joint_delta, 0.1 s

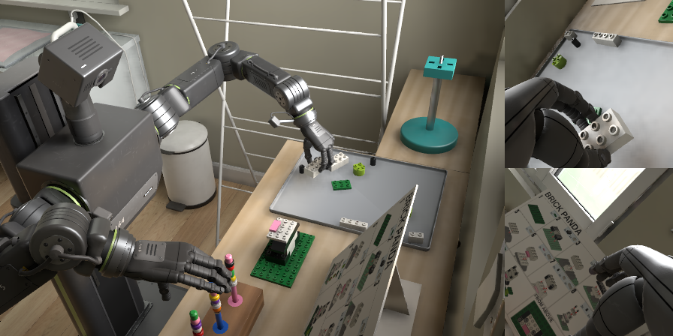R joints 147 78 -111 115 101 -61 17, 470 -280 286, 31 14 -94, 85 40 34, 81, tips 13 -10 103, 18 89 104, 3 90 105, -11 90 102, -24 88 86. L joints 124 84 -119 119 85 -59 18, 463 329 59, -5 2 -100, -94 33 5, 26, tips 13 -19 104, 20 -57 105, 5 -58 105, -8 -34 50, -18 -34 45. Torso joints 506. Base. Camera 771 -652 854, -36 70 -61, 91 40 -8

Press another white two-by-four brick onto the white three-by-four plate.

L517476521510507467549485t502480494i498511497m499511496r500499498l500499498 B500500500
